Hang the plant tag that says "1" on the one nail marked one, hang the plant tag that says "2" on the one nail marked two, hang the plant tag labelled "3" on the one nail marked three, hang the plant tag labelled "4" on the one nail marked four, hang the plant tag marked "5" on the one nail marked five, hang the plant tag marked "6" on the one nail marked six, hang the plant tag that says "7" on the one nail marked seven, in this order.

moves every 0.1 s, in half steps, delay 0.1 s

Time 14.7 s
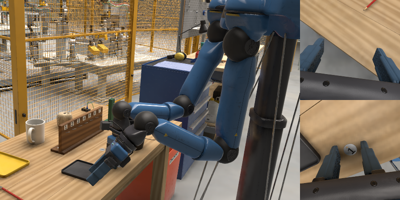C516 R481657546500600500566500575040e545604593 L466628471434571475489524597094e575615512

R500506500500500500496
R500506500500500500496
R500506500500500500496
R500506500500500500496
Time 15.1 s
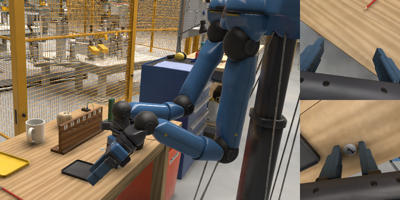C516 R482657546500600500566500575031e545604593 L466628471434571475489524597094e575615512

R500506500499500502496
hold
R500506500500500500496
hold
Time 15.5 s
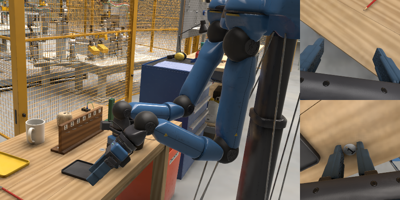C516 R482657546500600500566500575025e545604593 L466628471434571475489524597094e575615512

R498506499500500500496
hold
R498506499499500502496
R498506499499500502505
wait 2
R496494498503502508500
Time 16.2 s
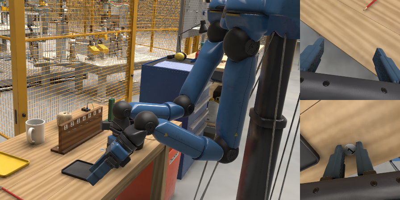C516 R482657546500600500566500575024e545604593 L466628471434571475489524597094e575615512

R493480501506502516500
R487462505509502521500
R476452510510502524500
R464448513512502529500
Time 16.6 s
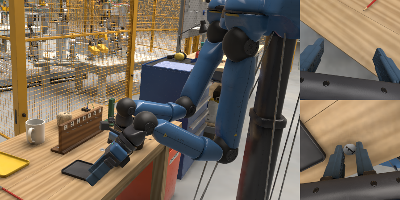C516 R479651546488599505566505575024e548605593 L466628471434571475489524597094e575615512

R452446517513502531500
R440448520513502531500
R432450522513502531500
R428454527513502531500 L500500500
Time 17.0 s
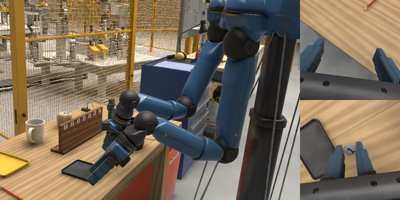C516 R468640550466593514566513574024e548605592 L466628471434571475489524597094e575615512

R426458528513502531500
R423466529511502531500
R423474529510502532500
R426482526512502533500
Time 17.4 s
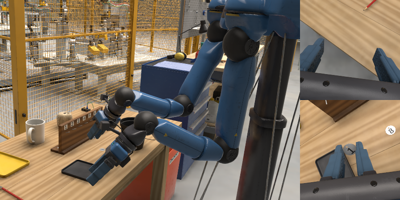C516 R451631557446581523563521575024e544603591 L466628471434571475489524597094e575615512

R434490524511502531500
R443500522510502528500
R456508518509500525500
R471510512507500520500
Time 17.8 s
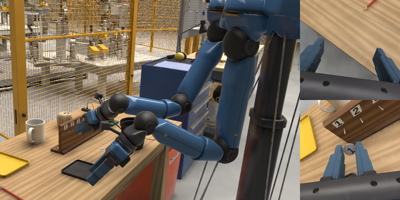C516 R437630562430564530558528576024e542602591 L466628471434571475489524597094e575615512

R484510506504500512500
R492506503501500507500
hold
R502502501
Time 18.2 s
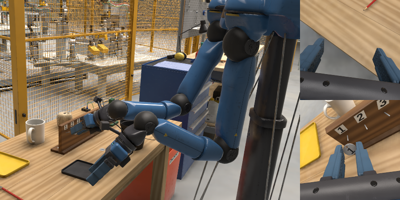C516 R433631563424557531556532577024e542602591 L466628471434571475489524597094e575615512

hold
hold
hold
R488508508
R479516513
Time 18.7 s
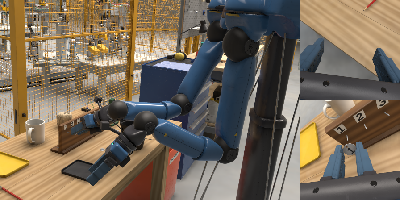C516 R433631563424557531556532577024e542602592 L466628471434571475489524597094e575615512

R480514511
R486508507
hold
hold
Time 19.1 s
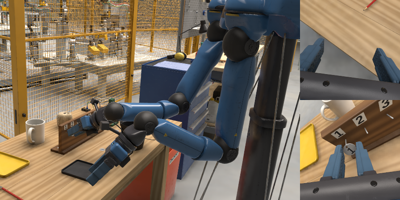C516 R429634565424557532556532577024e540601592 L466628471434571475489524597094e575615512

hold
hold
R497500501
R492502503
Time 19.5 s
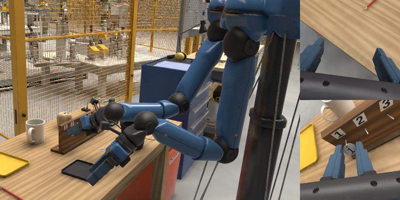C516 R429634565424557531556532577024e540601592 L466628471434571475489524597094e575615512

R490504504
R492504503
R495504502
R495502502
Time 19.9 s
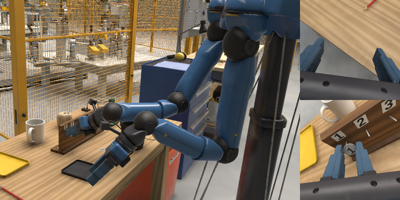C516 R427635566424557532556532577024e539600592 L466628471434571475489524597094e575615512

hold
hold
hold
R502500501500500500516
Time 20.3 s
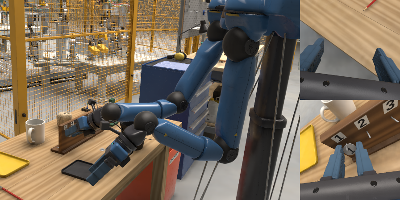C516 R427636566424557531556532577024e538600592 L466628471434571475489524597094e575615512

hold
hold
R500498500
hold
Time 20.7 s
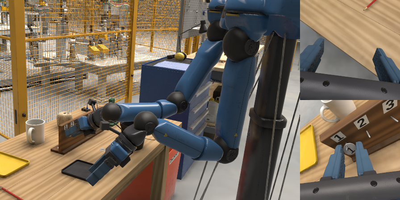C516 R427636566424557531556532577024e538600592 L466628471434571475489524597094e575615512

hold
hold
hold
R520488493500500496500
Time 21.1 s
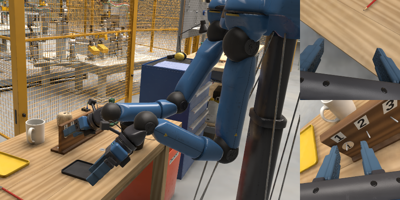C516 R427636566424557531556532577040e538600592 L466628471434571475489524597094e575615512

R541474489498500490500
R554458494495500485500
R560442507493500480500
R548432535490498476500
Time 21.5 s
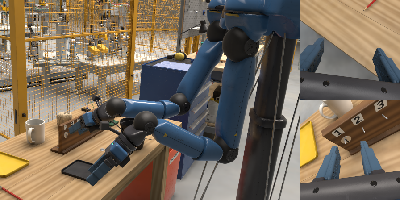C516 R434630565428563530558529576040e542602593 L466628471434571475489524597094e575615512

R527430561491498475500
R506438580493500475500
R493444590494500478500
R485450593495498481500
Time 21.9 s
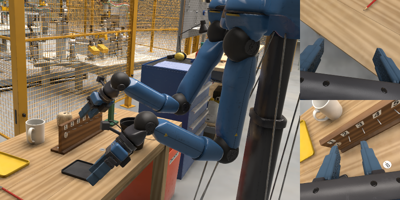C516 R441616576440576525561524575040e540603597 L466628471434571475489524597094e575615512

R482456594494498482500
R482460596494500484500
R481464598495500485500
R480468600495500485500
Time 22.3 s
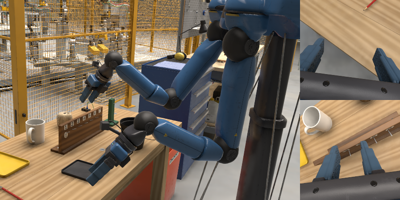C516 R437606597451585520563519575040e531599604 L466628471434571475489524597094e575615512

R482472601495500485500
R484478602495498485500
R486482602495498485500
R491488605494498484500
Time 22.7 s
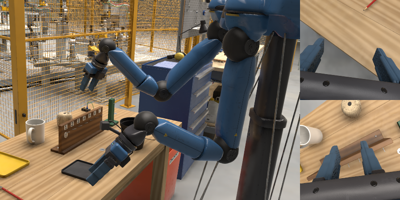C516 R433600619461591516564514575040e521593615 L466628471434571475489524597094e575615512

R496496604494498484500
R502508605494498482500
R507518603494498482500
R514536597494498482500
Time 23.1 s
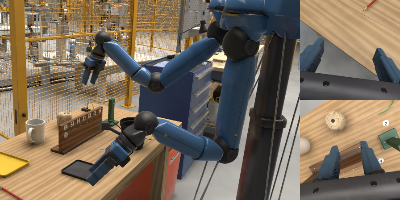C516 R432599643473596511564510576040e514587627 L466628471434571475489524597094e575615512

R522552587494498482500
R528570572494498484500
R529582555495498487500
R528592542496498488500
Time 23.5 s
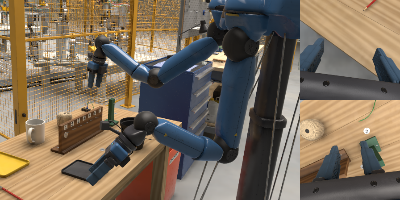C516 R436611662486599506564505577040e515585638 L466628471434571475489524597094e575615512

R525598530496498488500
R520604519496500490500
R516602513497500492500
R512594507499498493500
